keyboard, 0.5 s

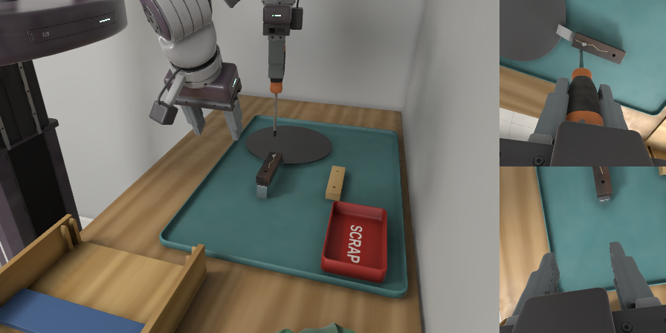R -52 250 575, 14 88 46, 95 1 -30, 55. L 54 204 760, 1 100 0, -12 0 -99, 30. Base. Camera 456, 0 49 87, 100 0 0

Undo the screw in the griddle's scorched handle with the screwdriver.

L> a3 f10 e42 x10
